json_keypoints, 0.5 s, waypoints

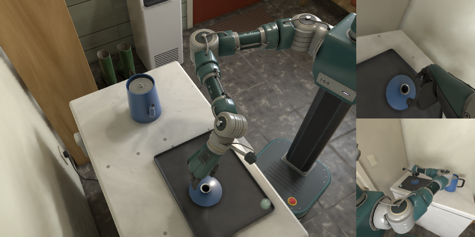R 617 -94 74, -1 -1 -100, 100 -9 -1, 35, tips 15 12 125, 15 82 126, 7 44 74, -10 40 66, -21 39 59. Base. Camera 934 175 966, -39 -45 -80, -73 69 -4
{"arm": {"points": [617.4, -92.9, 194.4, 588.9, -91.1, 74.6, 644.1, -96.1, 74.3], "thumb": [14.7, 12.3, 124.7], "index": [15.0, 81.7, 125.9], "middle": [6.5, 43.7, 73.9], "ring": [-9.5, 39.9, 66.1], "little": [-21.4, 39.0, 59.3]}, "base": [0.0, 0.0, 0.000]}

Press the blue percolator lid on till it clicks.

{"arm": {"points": [619.9, -81.6, 172.3, 591.5, -79.6, 52.5, 646.8, -84.1, 52.2], "thumb": [14.6, 12.4, 124.8], "index": [15.0, 81.9, 125.9], "middle": [6.5, 43.8, 74.0], "ring": [-9.5, 39.9, 66.2], "little": [-21.1, 39.1, 59.1]}, "base": [0.1, 0.0, 0.000]}
